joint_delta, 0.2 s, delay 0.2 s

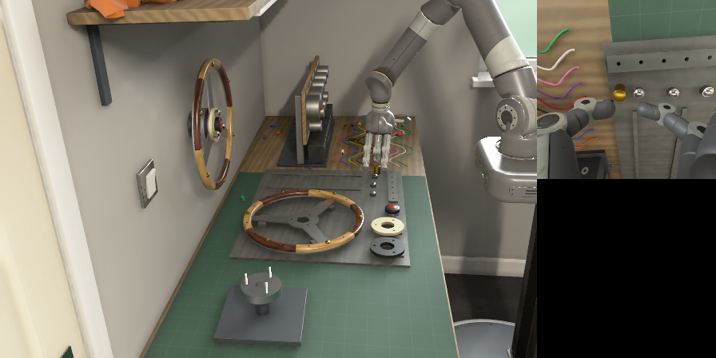R joints 56 33 19 114 -27 42 -120, 440 -309 79, 0 2 -100, 12 99 2, 28, tips 0 -27 158, 30 125 157, 0 25 160, -30 125 157. Torso joints 811. Base. Camera 473 1546 879, 18 -89 -43, -98 -17 -6

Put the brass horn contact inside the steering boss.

R488528486485488481515499t500500500i500500500m500500500r500499501 B500500500
